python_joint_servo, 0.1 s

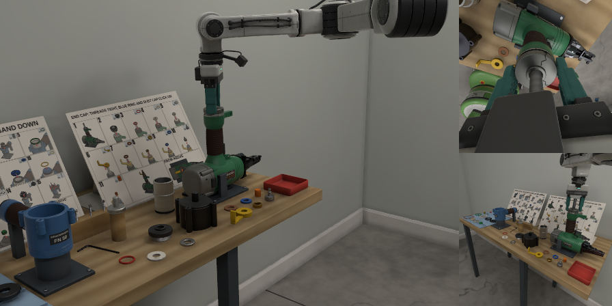R joints 31 84 -91 94 84 -89 16, 906 91 257, 0 0 -100, 73 -68 0, 57. Torso joints 487. Camera -342 912 555, 79 -55 -28, -58 -81 -3
arm.servo_j([0.538, 1.473, -1.594, 1.639, 1.470, -1.554, 0.279])
arm.gripper.move(0.057)
torso.move(0.487)

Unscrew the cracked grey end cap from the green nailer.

arm.servo_j([0.540, 1.488, -1.608, 1.642, 1.485, -1.538, -0.193])
arm.gripper.move(0.047)
